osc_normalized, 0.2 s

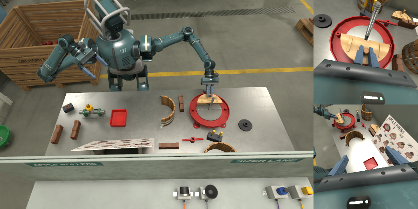R 369 -30 445, 36 67 -65, 93 -33 17, 110. L 338 639 134, 78 -1 -63, -1 -100 1, 15. Base. Camera 1047 310 1116, -55 -3 -84, 1 100 -5

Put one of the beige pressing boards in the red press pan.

[0.000, 0.000, 0.000, 0.000, 0.000, 0.000, -1.00, 0.048, -0.003, -0.084, 0.000, 0.002, 0.014, 1.00, 0.000, 0.000, 0.000]
